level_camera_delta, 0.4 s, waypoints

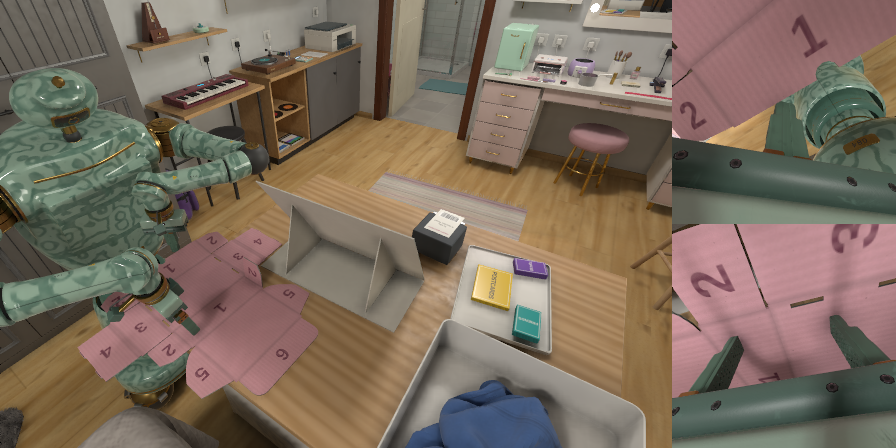R -392 710 531, 13 98 16, -79 0 62, 96. L -491 697 777, -1 100 1, -99 -1 -13, 0. Base. Camera 727, -1 62 78, 100 2 0

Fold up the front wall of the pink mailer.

R500510500500499500501 L517466486499500500500 B500500500
